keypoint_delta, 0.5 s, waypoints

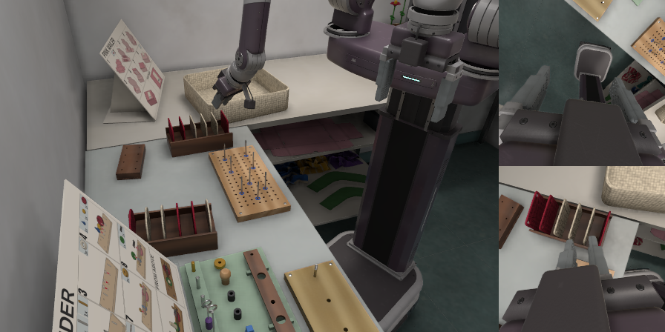R -86 539 1104, -41 79 46, 71 -4 70, 22. L 275 298 613, 0 100 0, -68 0 73, 94. Base. Camera 718, 0 58 82, 100 -1 0

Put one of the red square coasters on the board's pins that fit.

R487497533539494550559498518 L501500500499500500499500500 B500500500
